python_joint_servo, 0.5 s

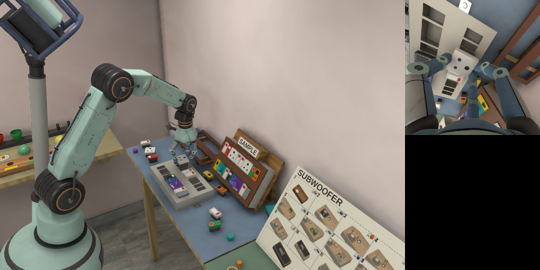R joints -23 22 95 -5 53 23, 454 199 890, 0 1 -100, 100 5 0, 31, tips 0 -50 147, 9 6 147, -8 6 147. Torso joints 177. Base. Camera 60 -991 1735, 31 80 -51, 93 -38 -2
arm.servo_j([-0.405, 0.389, 1.652, -0.085, 0.929, 0.396])
arm.gripper.move(0.031)
arm.move_thumb(0.000, -0.050, 0.147)
arm.move_index(0.009, 0.006, 0.147)
arm.move_middle(-0.008, 0.006, 0.147)
torso.move(0.177)
base.move(0.000, 0.000, 0.000)

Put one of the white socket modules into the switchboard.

arm.servo_j([-0.389, 0.392, 1.666, -0.086, 0.912, 0.316])
arm.gripper.move(0.017)
arm.move_thumb(0.000, -0.036, 0.145)
arm.move_index(0.001, -0.003, 0.141)
arm.move_middle(-0.002, -0.003, 0.142)
